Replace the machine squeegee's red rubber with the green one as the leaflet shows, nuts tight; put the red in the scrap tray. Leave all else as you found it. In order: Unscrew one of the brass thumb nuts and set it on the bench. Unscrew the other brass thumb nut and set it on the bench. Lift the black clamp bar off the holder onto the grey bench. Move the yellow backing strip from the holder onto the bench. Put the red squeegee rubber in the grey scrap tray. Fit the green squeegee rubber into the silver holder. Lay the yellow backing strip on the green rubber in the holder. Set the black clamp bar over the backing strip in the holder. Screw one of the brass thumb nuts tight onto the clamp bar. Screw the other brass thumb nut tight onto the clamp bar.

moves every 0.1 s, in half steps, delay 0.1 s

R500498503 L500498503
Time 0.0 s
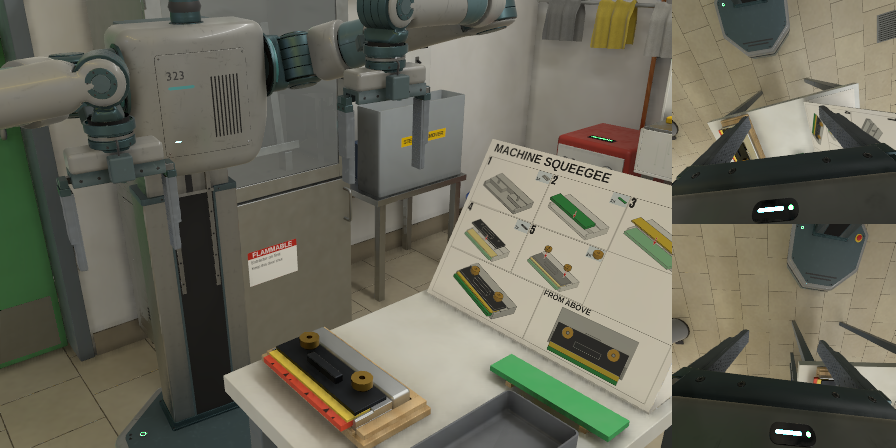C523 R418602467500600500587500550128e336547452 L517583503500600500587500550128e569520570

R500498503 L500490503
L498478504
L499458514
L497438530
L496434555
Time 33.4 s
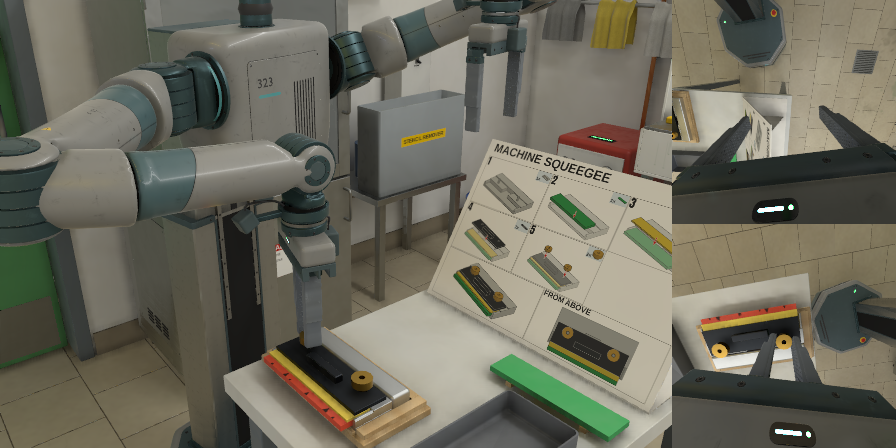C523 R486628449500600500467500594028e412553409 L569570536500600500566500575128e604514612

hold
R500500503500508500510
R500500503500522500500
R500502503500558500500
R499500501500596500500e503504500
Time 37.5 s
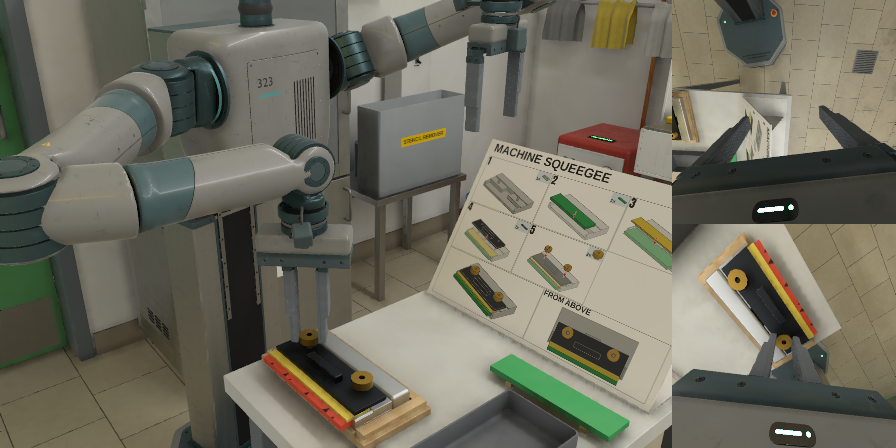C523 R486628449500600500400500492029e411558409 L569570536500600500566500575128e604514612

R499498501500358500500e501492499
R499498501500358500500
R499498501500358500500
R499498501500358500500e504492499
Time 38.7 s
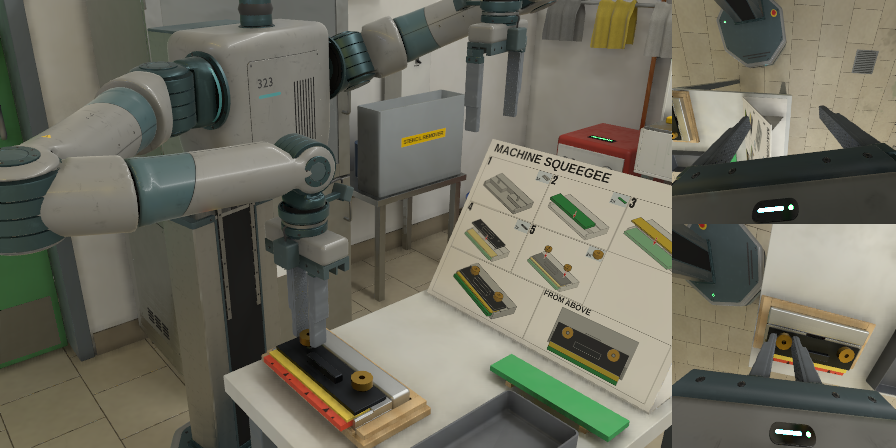C523 R486628449500600500581500441029e411555409 L569570536500600500566500575128e604514612

R499498501500358500500
R499498501500358500500
R499498501500358500500e501496499
R499498501500358500500
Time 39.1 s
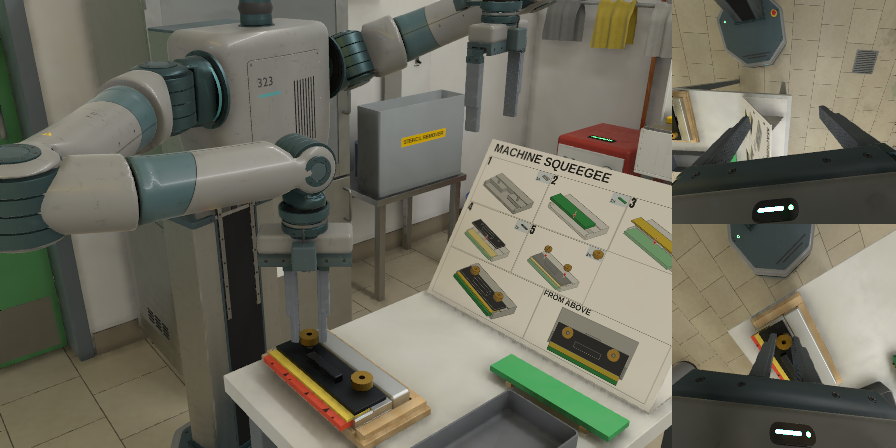C523 R486628449500600500598500518029e412555409 L569570536500600500566500575128e604514612

R499498501500358500500
R499498501500358500500e501494499
R499498501500358500500
R499498501500366500500
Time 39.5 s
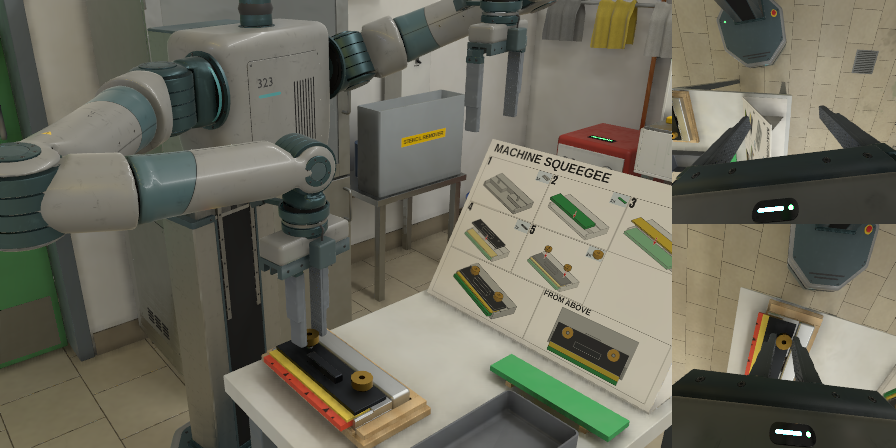C523 R486628449500600500555500584029e412554409 L569570536500600500566500575128e604514612

R500494503500402500500
R500492503
R499492501
R499494501
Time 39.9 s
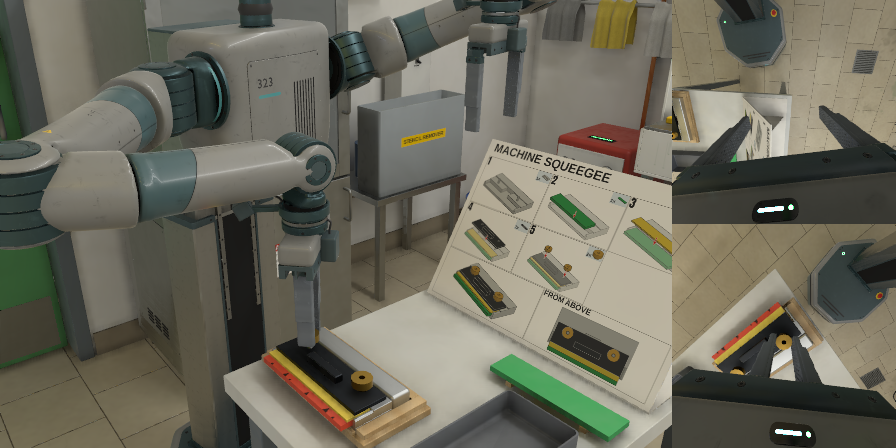C523 R486627449500600500515500599029e412553409 L569570536500600500566500575128e604514612

hold
hold
hold
R500482503
R501466504500504500500e504478499 Le500502497
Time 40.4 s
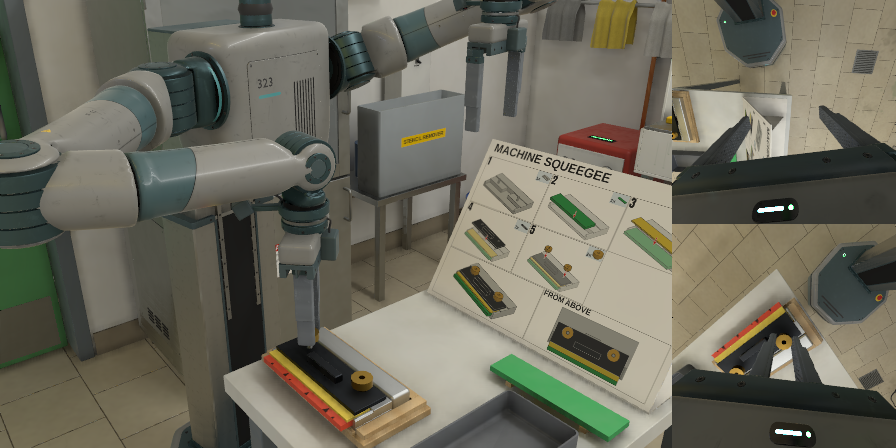C523 R486626449500600500515500599029e412553409 L569570536500600500566500575128e604514612

R511458509499516499500
R522464518500534500500
R540476529500560500500
R555488537500582500500
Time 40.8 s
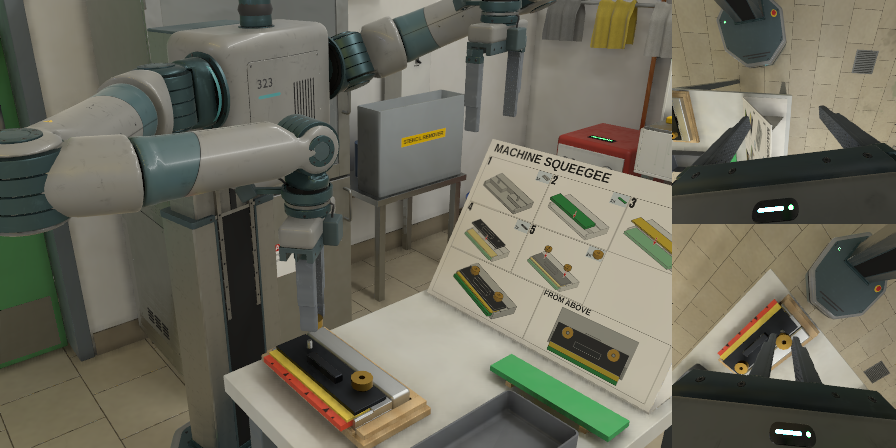C523 R489621451500600500531500595029e416550409 L569570536500600500566500575128e604514612

R565496541500594500500e594494499
R567498544500600500500
R567498547501602499500
R567496547501604499500
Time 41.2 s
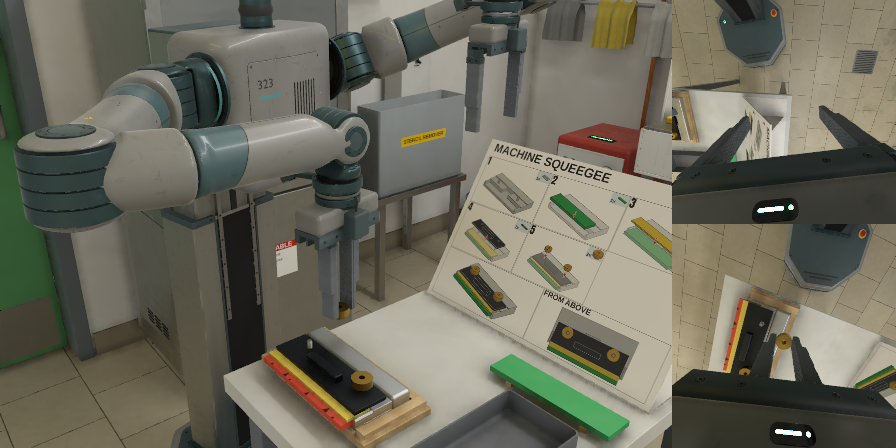C523 R500620458499600500576501565029e432549409 L569570536500600500566500575128e604514612

R567498547500604497500
R567498544499604499500
R567498544499604499500e588498517
R569498546500604500500e588498520
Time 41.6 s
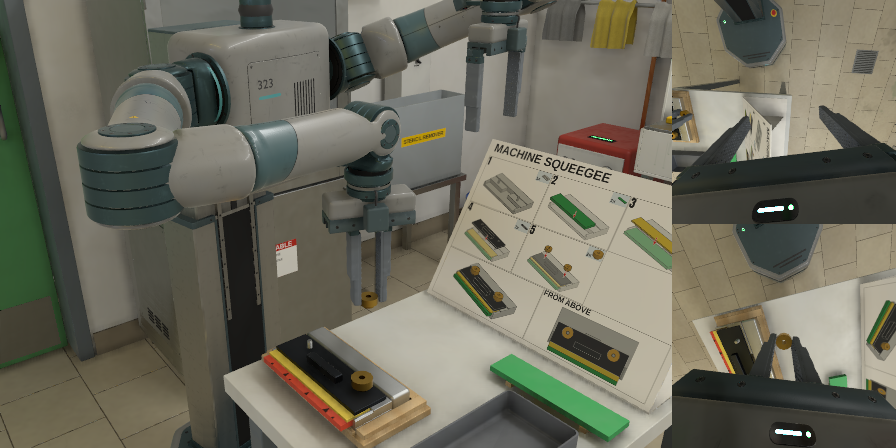C523 R512620465500600500599500511029e447549411 L569570536500600500566500575128e604514612

R567498547501602499500e588498526
R567498547501602499500e584498527
R566498546500604497500
R566500546499604499500
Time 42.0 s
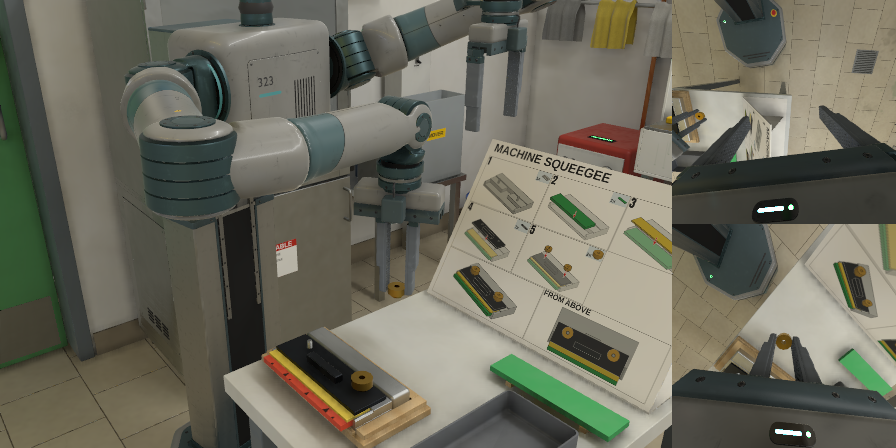C523 R523620473500600500589500454029e461549415 L569570536500600500566500575128e604514612

R567504544499602499500
R565516541500598500500
R555544537501586499500
R542570529500568497500
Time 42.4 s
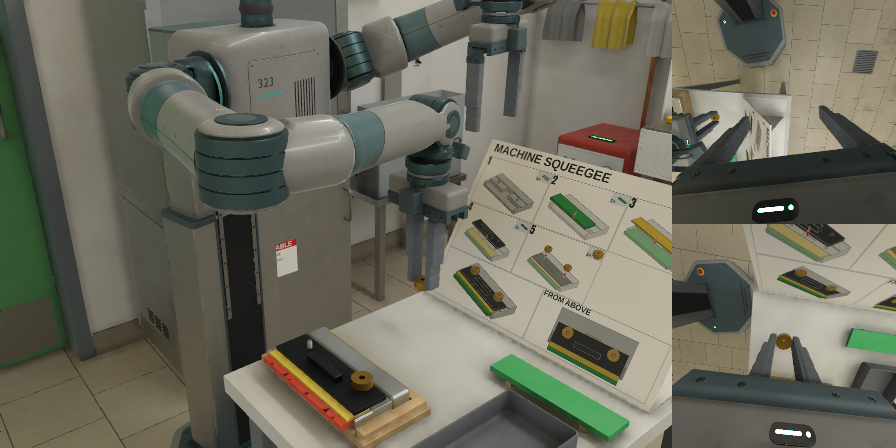C523 R534623479499600500550501414029e473551421 L569570536500600500566500575128e604514612

R526584520500544497500
R512580511e515550511
R501560504e505534506
R499538501
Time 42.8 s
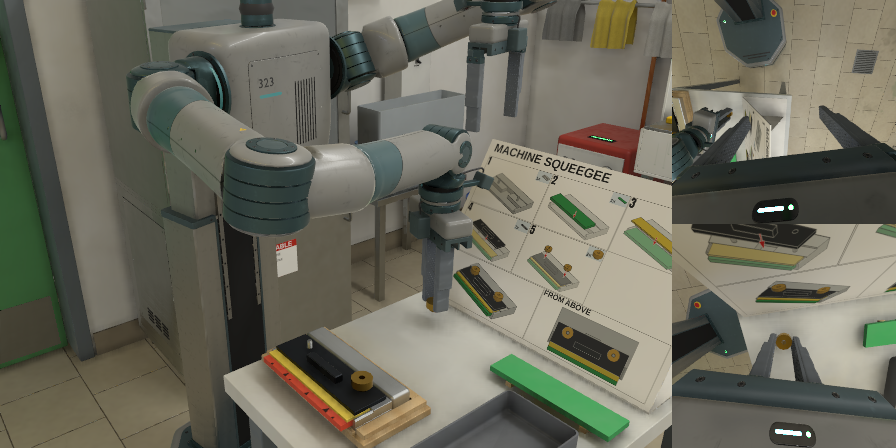C523 R538636482500600500533500405029e477559423 L569570536500600500566500575128e604514612

R497520500500502500500
hold
hold
hold
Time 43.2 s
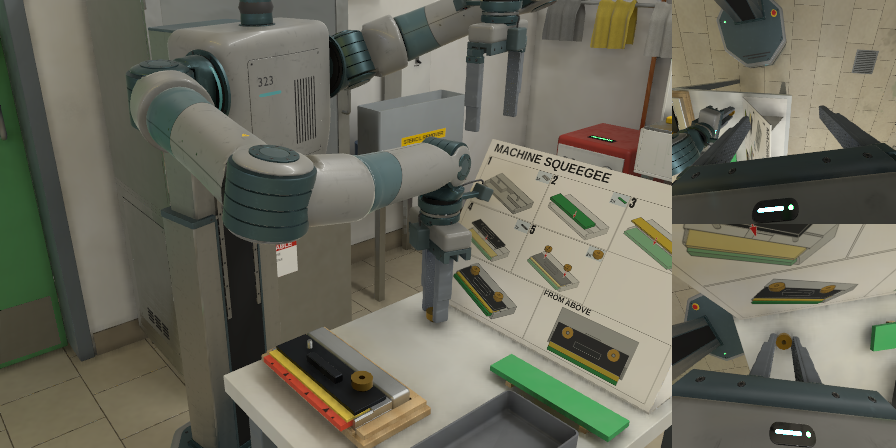C523 R538639482500600500532500405029e477560423 L569570536500600500566500575128e604514612

R497498500
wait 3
R497498500500500500510
hold
hold
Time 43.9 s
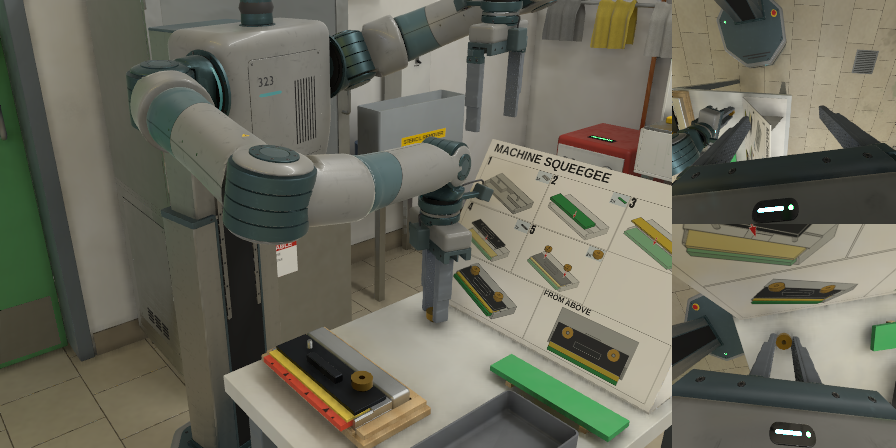C523 R538639482500600500532500405039e477560423 L569570536500600500566500575128e604514612

hold
R499498501
R499486501
R497468500
R493436493499510499500
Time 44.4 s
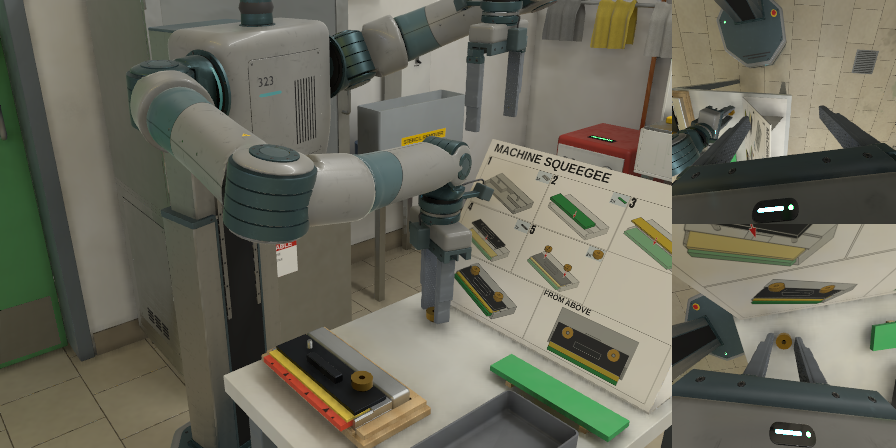C523 R538636482500600500532500405039e477559423 L569570536500600500566500575128e604514612

R487412480499524499505
R475416461500550500500
R465436443500574500500
R455466430500592500500
